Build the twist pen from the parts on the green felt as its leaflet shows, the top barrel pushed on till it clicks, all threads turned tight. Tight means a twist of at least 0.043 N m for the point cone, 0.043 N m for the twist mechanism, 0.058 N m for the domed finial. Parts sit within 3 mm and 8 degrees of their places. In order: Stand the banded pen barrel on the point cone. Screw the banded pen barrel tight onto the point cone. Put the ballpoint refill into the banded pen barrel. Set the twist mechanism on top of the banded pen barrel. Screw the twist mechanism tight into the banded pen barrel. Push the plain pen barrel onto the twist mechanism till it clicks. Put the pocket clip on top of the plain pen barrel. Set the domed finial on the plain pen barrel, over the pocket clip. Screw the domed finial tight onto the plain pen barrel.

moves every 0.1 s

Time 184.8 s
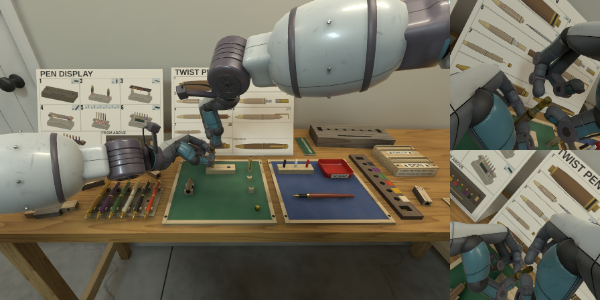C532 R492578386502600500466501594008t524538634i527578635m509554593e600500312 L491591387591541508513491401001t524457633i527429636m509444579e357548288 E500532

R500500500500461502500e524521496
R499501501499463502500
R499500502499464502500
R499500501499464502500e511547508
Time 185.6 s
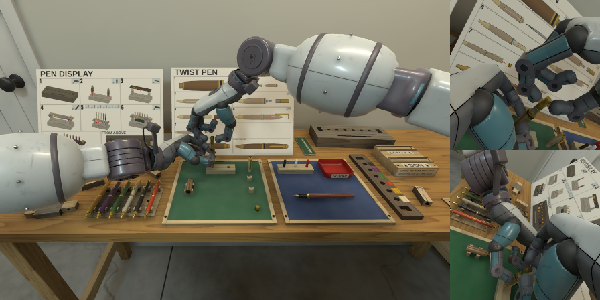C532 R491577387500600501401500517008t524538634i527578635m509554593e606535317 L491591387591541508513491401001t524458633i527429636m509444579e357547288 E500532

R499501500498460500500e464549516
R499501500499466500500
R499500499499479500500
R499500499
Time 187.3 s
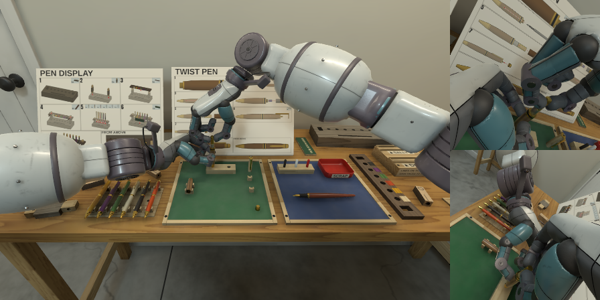C532 R491578387500600500400500495000t524544633i527570635m509553589e598546321 L491591387591540508513491401001t524458633i527429636m509444579e357547288 E500532

R502499499501541500500t501509496m500500496
R502499499501542500500m500500496
R501500499501542500500m500500496e521479489
R501499499501541500500e513470492
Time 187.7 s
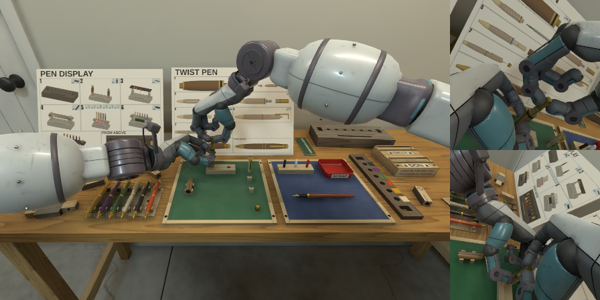C532 R492578387500600499413501550000t524544633i528570635m509554584e609539316 L491591387591541508513491401001t524458633i527429636m509444579e357547288 E500532

R501499499501540500500m500500496e504468496
R500499499501540500500
R500500499501541500500
R500499499501544499500m500502498e482482507
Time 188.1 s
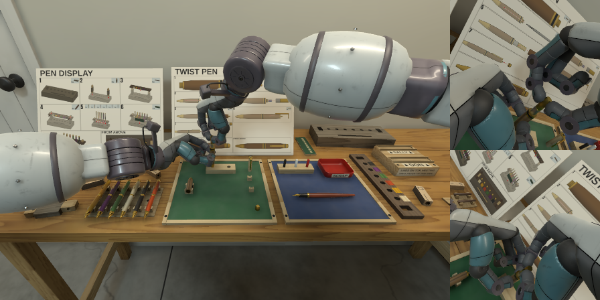C532 R492577387500600500452500588000t524544633i528570636m509554580e609529315 L491591387591541508513491401001t524458633i527429636m509444579e357547288 E500532

R500499498500548499500e472480511
R499499498500551499500
R499499498500555499500e453484517
R498499498500558498500
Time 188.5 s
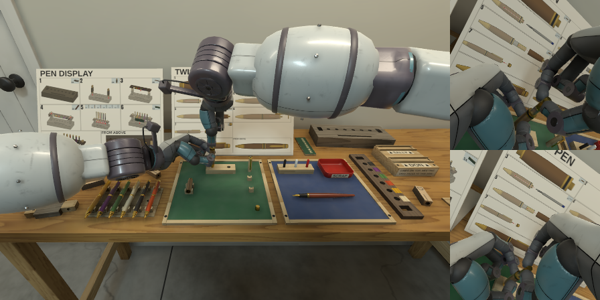C532 R492578386499600499509501600000t524544633i528570636m509556579e596523320 L491591387591541508513491401001t524457633i527429636m509444579e357547288 E500532

R498499498500559498500e437476516
R497500497500559497500e432456508
R498499498500559497500e429448502
R498499498500556497500e431456498
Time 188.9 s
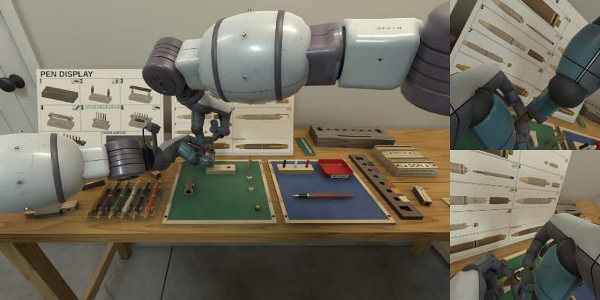C532 R492578386499600500584501554000t523544633i528570635m509556579e572510324 L491591387591540508513491401000t524457633i527429636m509444579e357548288 E500532

R498499500500548498500e444472497
R499498500499537499500e457480496
R499498499499521499500
Rt504509497
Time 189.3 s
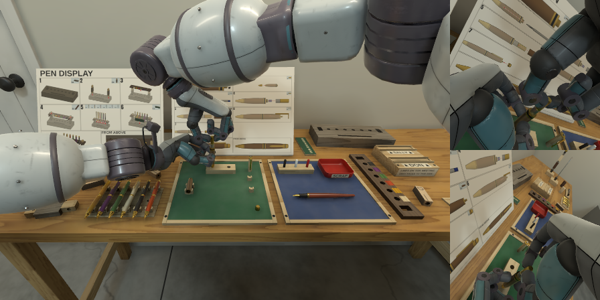C532 R492578386500600500600500506000t522545633i528569636m509556579e555501323 L491591387591540508513491401000t524457633i527429636m509444579e357547288 E500532

hold
R500499500
Rt504508496
Rt502503499i500496498
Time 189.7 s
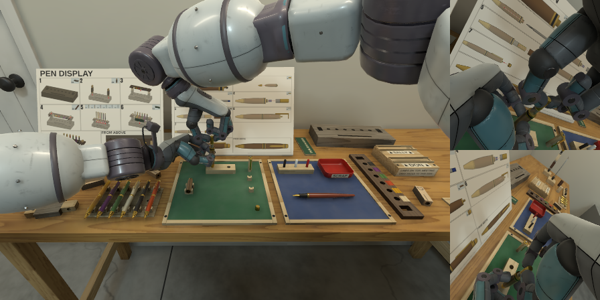C532 R491578386501600500600499504000t523545633i528570636m509556579e554501323 L491591387591540508513491401000t524457633i527429636m509444579e357547288 E500532

Rt500499500i500500499
Ri500501500
Rt500499500
Ri500501500
Rt500498500i500502500 Lt506483492
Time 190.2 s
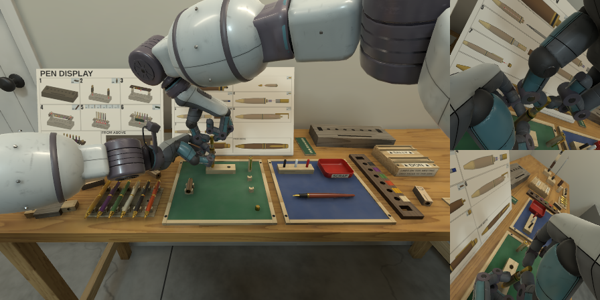C532 R491577386500600500600500504000t522543634i528571636m509556579e554501323 L491591387591540508513491401000t524457633i527429636m509444579e357547288 E500532

Rt500494500i499507500m500499502
Rt501494499i499508499m500499507
Rt502497500i499505500m500498509
Ri499501500m500499509
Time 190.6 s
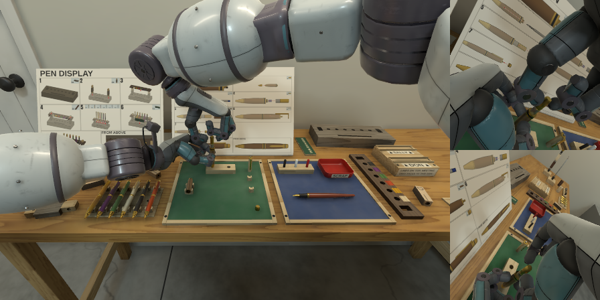C532 R491577385500600500600500504008t523538633i527578635m509554584e554501323 L491591387591541508513491401000t524457633i527429636m509444579e357547288 E500532

Rm500500507
hold
R500500500500491500500
R501500500500478500500e514489496
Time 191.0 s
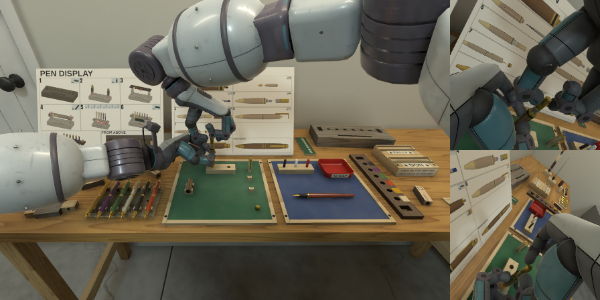C532 R491578386500600499600500508008t524538633i526578636m509554592e555501323 L491591387591540508513491401000t524457633i527429636m509444579e357547288 E500532

R501499500500464501500
R501499500500453501500m500500501e540483490
R501500500500447501500
R501500500500445501500e552491488
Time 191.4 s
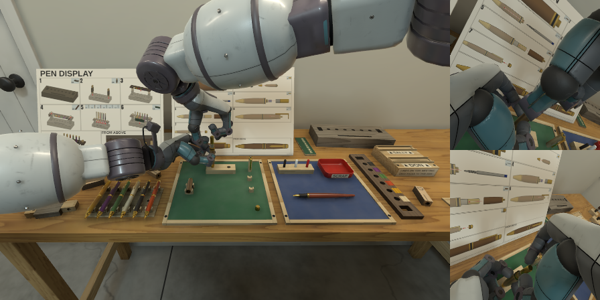C532 R491578386501600499578500562008t524538633i526578636m509554593e568495320 L491591387591540508513491401000t524457633i527429636m509444579e357547288 E500532

R501499500500451501500
R501499500500459501500
R500500500500474501500
R499500500500488501500
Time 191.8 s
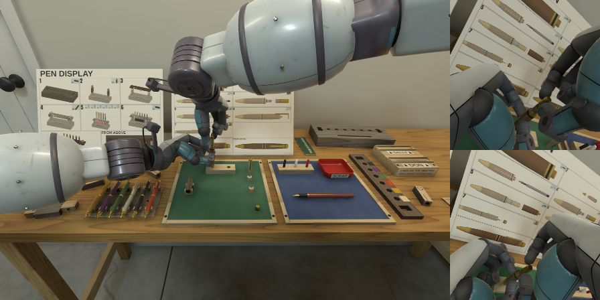C532 R492578386501600499533500594008t524538633i526578636m509554593e585495316 L491591387591541508513491401000t524457633i527429636m509444579e356548288 E500532

R499500500e504498498
hold
hold
R500500500t500502500i500497500
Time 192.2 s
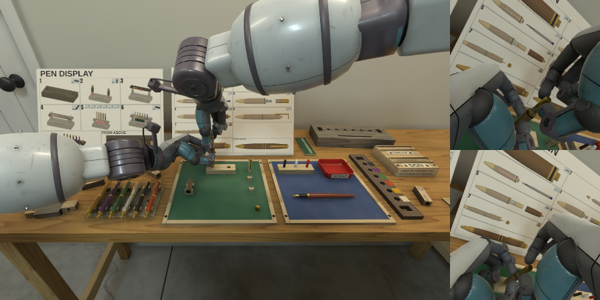C532 R492578386501600499531500595008t524538633i526578636m509554593e586495316 L491591387591540508513491401000t524457633i527429636m509444579e357548288 E500532

R501500501t500505500i500495500
Ri501494500
Rt500504500i501494500
Rt500503500i501494500
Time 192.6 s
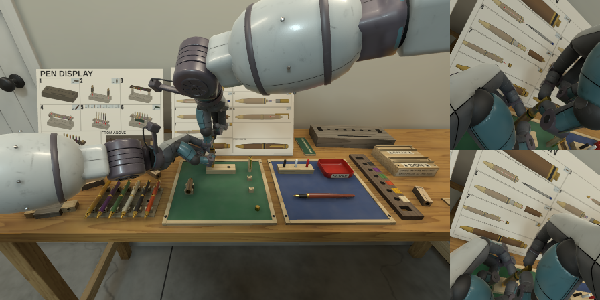C532 R492578386501600499531500595001t524542634i527573636m509554593e586495316 L491591387591540508513491401000t524457633i527429636m509444579e357548288 E500532

Rt500503500i500499500
Rt500501498i500497498
R500500500500502500500t501508495i502490494m500500497
R500500499500513500500t502514492i503484491m500499496
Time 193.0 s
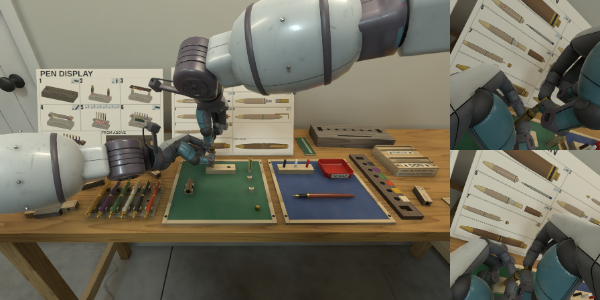C532 R492578386500600499532500595000t524544633i527570635m509554592e586495316 L491591387591540508513491401001t524458633i527429636m509444579e357548288 E500532

R499499499501526500500t502516491i503483490m500499496e474497506
R497499499501540500500t502517492i503482490m500500496e458497509
R497499498500549500500m500500496
R497500498500554500500m500500496e446507512
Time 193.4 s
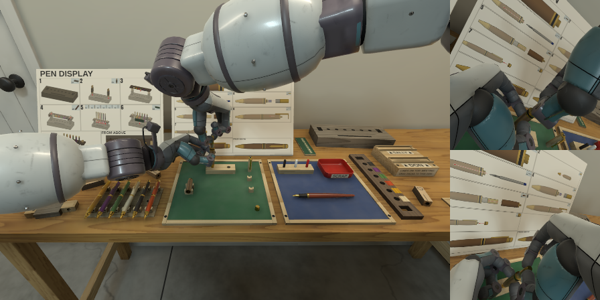C532 R492578386499600500572500569000t522545633i529569636m509554587e573495319 L491591387591540508513491401000t524457633i527429636m509444579e357547288 E500532

R498500498499554499500t505517491m500500496
R498500499499548499500e456513509 Lt505483494i505521485
R498500499499538499500t507517491m500500496
R498499499499522499500
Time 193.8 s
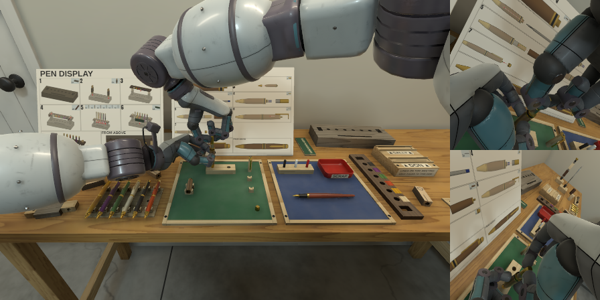C532 R492578386500600501599500511000t520545632i528569636m509554582e556500322 L491591387591540508513491401000t524457633i527429636m509444579e357547288 E500532

hold
Rm500502498
hold
hold
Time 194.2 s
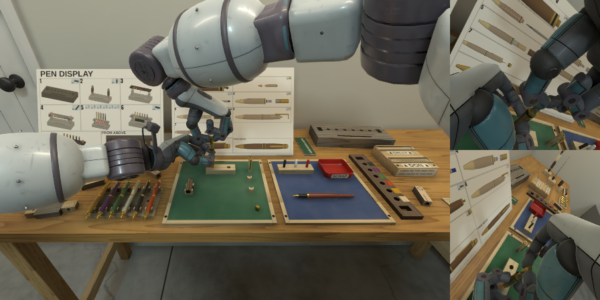C532 R491578386500600500600500504000t520545632i528568636m509555579e554501323 L491591387591540508513491401000t524457633i527429636m509444579e357547288 E500532

R499498500t504509496i501491495
R500495500t499500500i500499500m500499501
R500492500t500499500i500501500
R500489500
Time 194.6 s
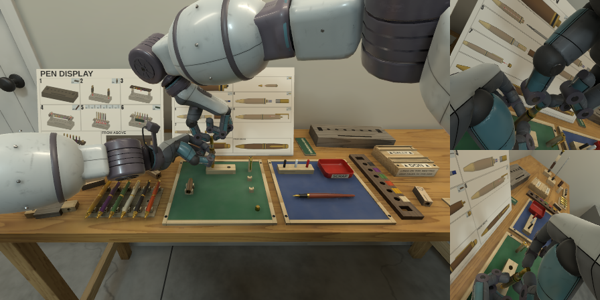C532 R491576386500600500600500504000t519544633i528570636m509555580e554500323 L491591387591540508513491401001t524458633i527429636m509444579e357547288 E500532

R500489500t501499499i500501499
R500490500
R500492500t501495500i499506500m500500502
R500494500t503494501i499508500m500499507
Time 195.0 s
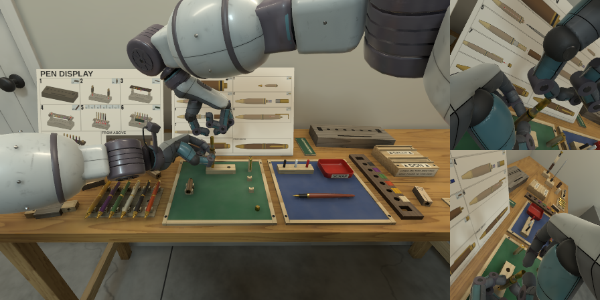C532 R491572386500600500600500504003t521541632i528574636m509554581e554499322 L491591388591541508513491401001t524458634i527429636m509444579e357548288 E500532

R500497500i499507500m500499509
Rt503499501i499503500m500500508
Rm500501506
hold
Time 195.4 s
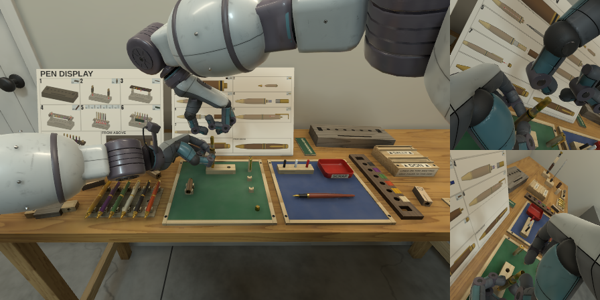C532 R491572386500600499600500504008t524538633i527578636m509554591e555499322 L491591388591541508513491401001t524458634i527429636m509444579e357548288 E500532

hold
Rm500500501
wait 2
R500500500500499500500
R500500500501490500500
R500500500501480500500e514489495
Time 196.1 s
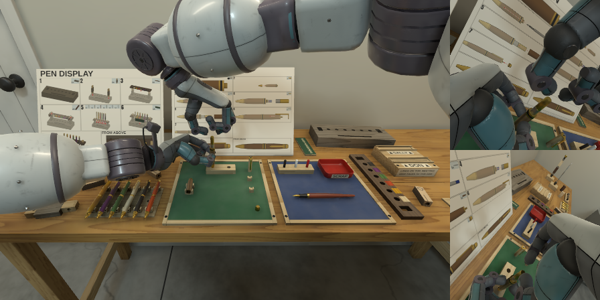C532 R491572386500600500599500513007t524538634i527578636m509554593e556498322 L491591387591540508513491401001t524458634i527429636m509444579e357548288 E500532

R501499500500469500500
R501499500500461500500
R502499500500457501500e540489491
R502500500500458501500
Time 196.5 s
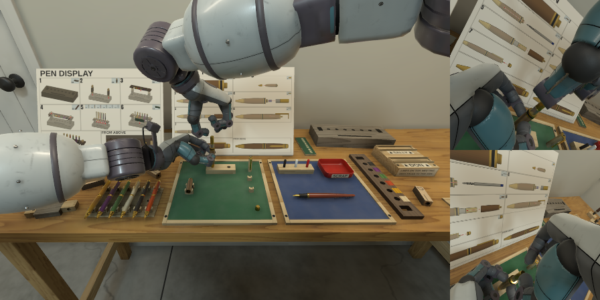C532 R492572386501600500579500561007t524538634i527578636m509554593e567493319 L491591387591540508513491401001t524458634i527429636m509444579e357547288 E500532

R501500500500464501500
R500500501500471501500e531498493
R500500501500483501500
hold
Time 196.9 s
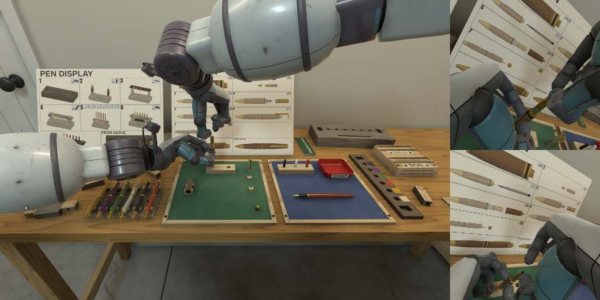C532 R492572386501600500555500584007t524538634i527578636m509554593e578492316 L491591387591541508513491401001t524458634i527429636m509444579e357547288 E500532

hold
hold
hold
R500502500
R500504500
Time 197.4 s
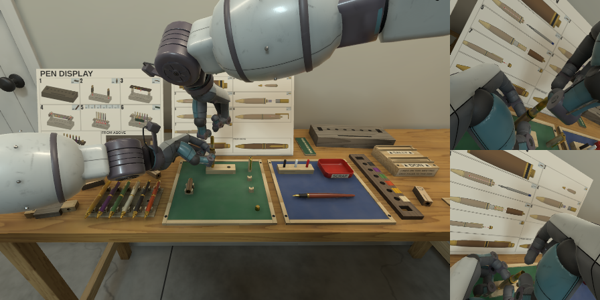C532 R492572386500600500554500584007t524538634i527578636m509554593e579492316 L491591387591541508513491401001t524458634i527429636m509444579e357547288 E500532

R500507500
R500509499
R500510499
R500509500
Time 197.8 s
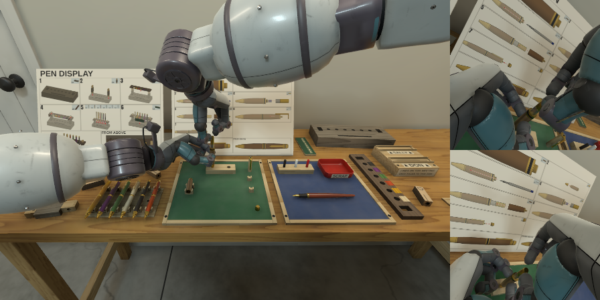C532 R492575386500600500554500584007t524538634i527578636m509554593e579494317 L491591387591541508513491401001t524458634i527429636m509444579e357547288 E500532

R500508500
R500506500
hold
R500501500
